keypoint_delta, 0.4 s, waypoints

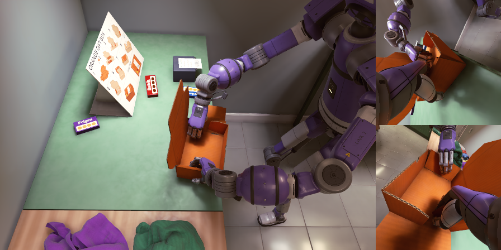R 106 956 754, 5 100 4, -35 6 -93, 10, tips 16 33 124, 20 59 124, 4 58 124, -12 63 122. L 82 932 525, -54 84 8, -15 0 -99, 35, tips 15 -35 124, 21 -87 126, 5 -84 126, -13 -80 122. Base. Camera 1773, 5 77 64, 100 -6 0

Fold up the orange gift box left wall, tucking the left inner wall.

R501509500505500509501501500t499499500i500504501m500504502r500500500 L499498496500499506498498497t499496500i500499500m499500500r500500500 B500500500
